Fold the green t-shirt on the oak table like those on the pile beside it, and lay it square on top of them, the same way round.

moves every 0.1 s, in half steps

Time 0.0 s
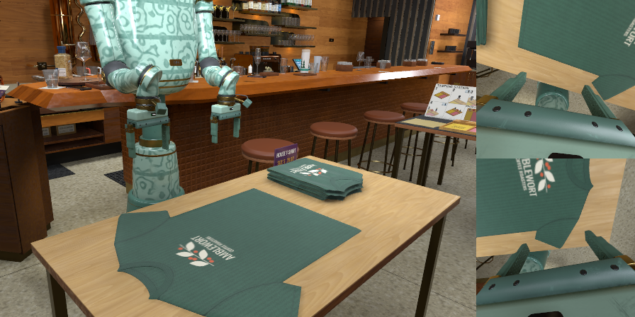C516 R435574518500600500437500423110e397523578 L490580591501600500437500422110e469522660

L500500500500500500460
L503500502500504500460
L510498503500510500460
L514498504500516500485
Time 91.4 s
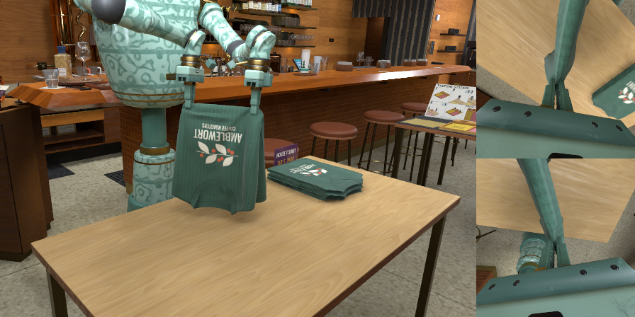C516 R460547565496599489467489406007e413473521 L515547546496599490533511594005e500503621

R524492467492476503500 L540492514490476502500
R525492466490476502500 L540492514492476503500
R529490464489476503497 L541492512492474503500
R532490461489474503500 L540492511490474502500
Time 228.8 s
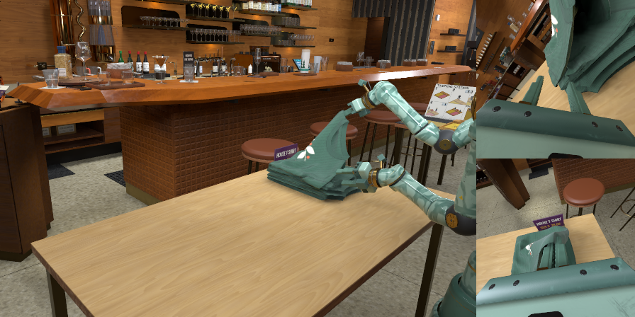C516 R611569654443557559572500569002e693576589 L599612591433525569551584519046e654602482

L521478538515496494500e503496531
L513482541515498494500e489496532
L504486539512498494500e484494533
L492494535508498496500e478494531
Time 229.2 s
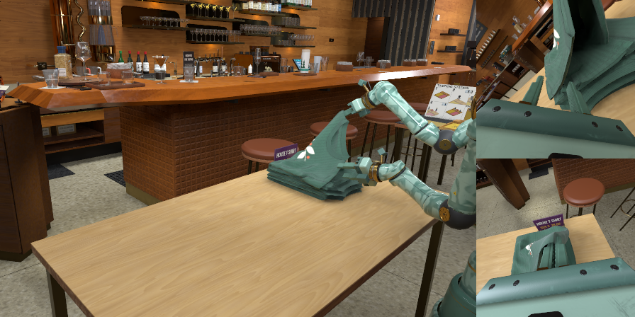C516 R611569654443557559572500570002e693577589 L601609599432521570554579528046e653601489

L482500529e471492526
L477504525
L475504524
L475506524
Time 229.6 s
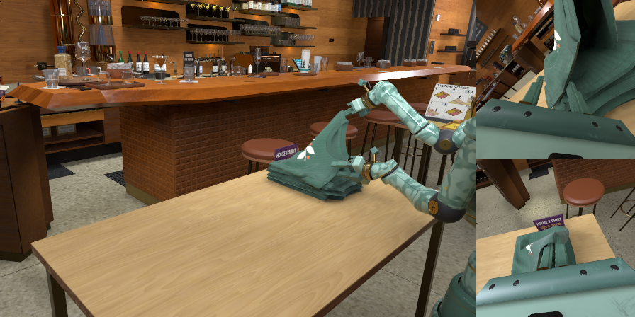C516 R611569654443557559572500570002e693576589 L595610605432520570554579529046e648600495

L477508522
L479508519
L484508513
hold
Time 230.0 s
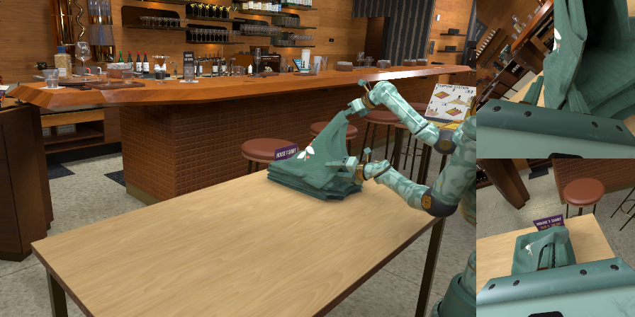C516 R611569654443557559572500570002e693576589 L591612609432521570554579529046e645598499

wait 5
L500498500
hold
hold
L503502500500500500493
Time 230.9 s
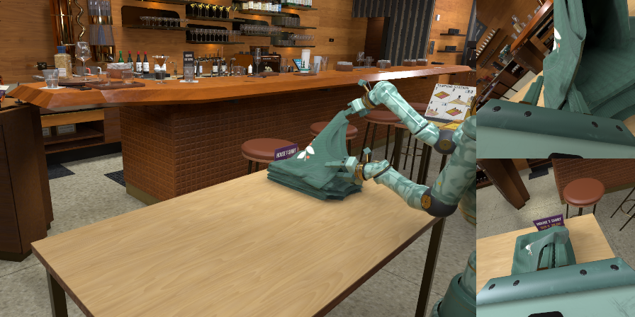C516 R611569654443557559572500570002e693576589 L591612609432521570554579529046e645598499

L504504501
L506504502500500500493
L506504502
L504504501500500500493
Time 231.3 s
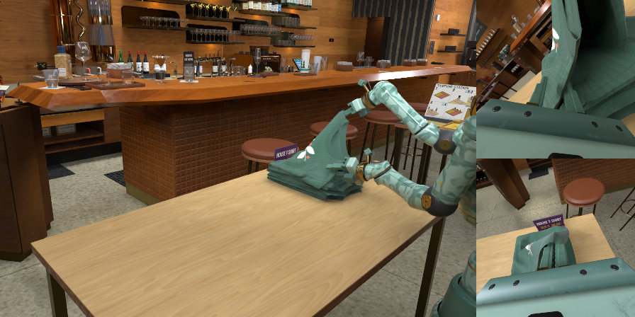C516 R611569654443557559572500570002e693576589 L592613609432521570554579529032e645598500

L503504500
L502502501500500500493
hold
L500500500500500500493
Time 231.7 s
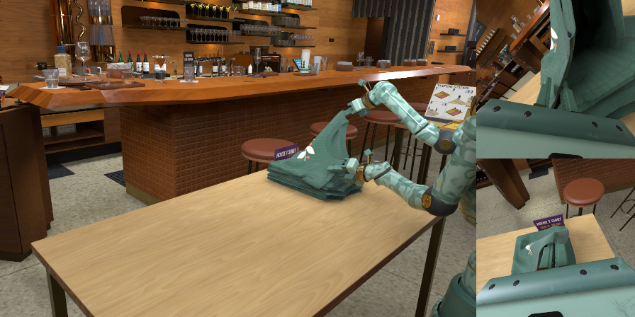C516 R611569654443557559572500570002e693576589 L593614609432521570554579529018e646597500

hold
L500498497500500500496
L501498498
L501500498500500500497
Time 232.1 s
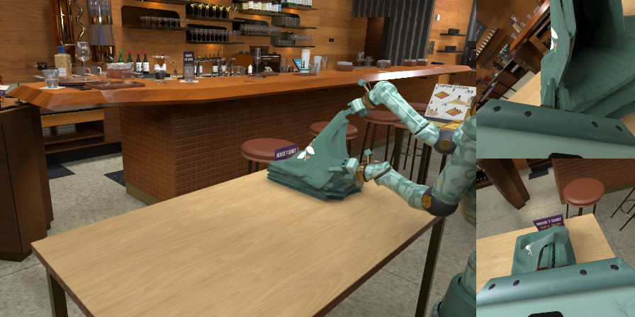C516 R611569654443557559572500570002e693576589 L592614609432521570554579529005e646598500

hold
hold
L500498500
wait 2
R491498498 L498496499501500498500
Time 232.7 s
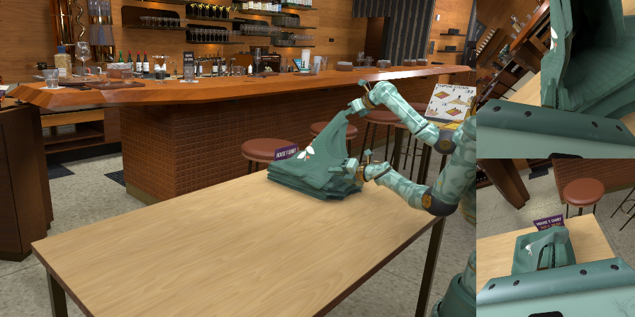C516 R611569654443557559572500569002e693576589 L592614609432521570554579529002e646598500

R477496497 L494490498502502494500
R468494495499498502500 L491488495505502491500
R464494494 L489486494506502489500
R461496494499498502500 L490486497506502489500
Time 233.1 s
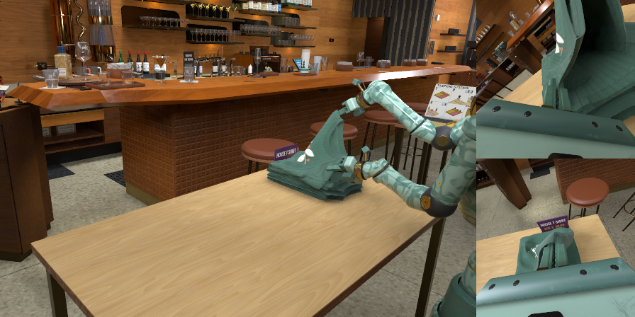C516 R604568653442557558571500570002e690573589 L590611608434523572560574531002e644598499

R458494492499498502500 L490484497504502488500
R456496490499496502500 L487484494506502487500
R456496490499496502500 L485484493509502486500
R458496489 L485486496509502486500
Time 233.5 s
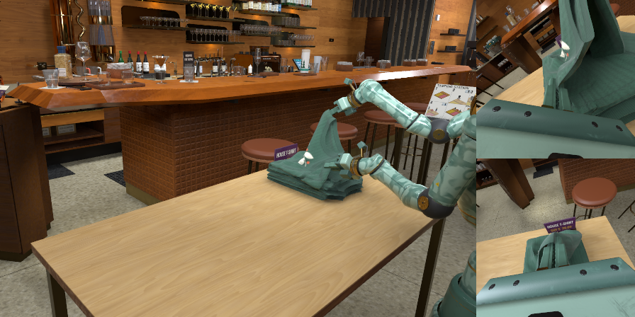C516 R595568652441558556570501572002e685567590 L588608608437525574566567533002e641598497

R459498487499498502500 L485486496507502485500
R460500486497496503500 L485486493506502487500
R463500485499496504500e490476510 L485486493504504488500
R466502485e495478516 L484490495503504490500
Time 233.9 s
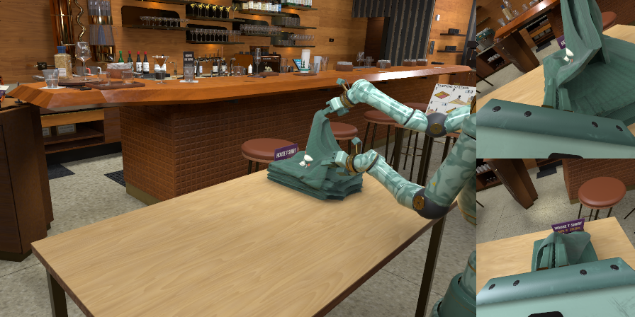C516 R585568648439557555568503573002e682561591 L584605606442528576574558534002e637597496

R467510486499498504500e493480512 L484490495503504490500
R469516488 L484490495502504491500
R470516486499496504500 L485488493502504494500
R473520486 L487492494502504494500
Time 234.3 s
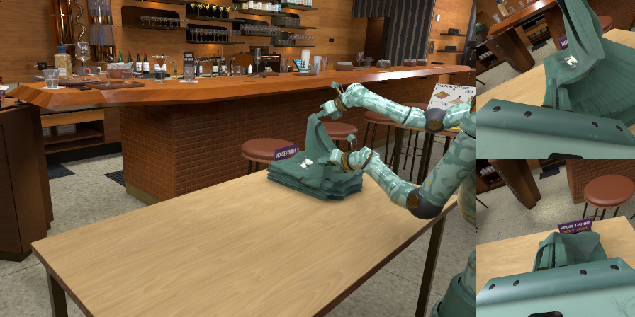C516 R579571646436556553567505574002e680557592 L581604605446530579578554533002e632597494

R476524488500498503500 L487492494502504491500
R479524488500498503500 L487494494501504493500
R480524486497498503500 L488496496502504494500
R484520487497498503500 L490496497502504494500
